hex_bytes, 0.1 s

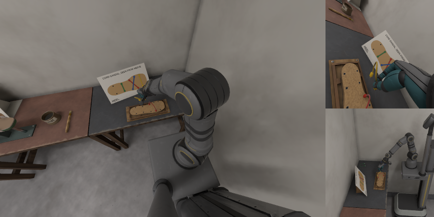R -126 574 415, 1 100 2, -69 -1 72, 0, tips 12 34 105, 13 47 106, 6 37 55. Base. Camera 740, 0 86 51, 100 0 0

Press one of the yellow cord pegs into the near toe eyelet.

7A979C7078018D2822FF0800800800800800800800800800800800800
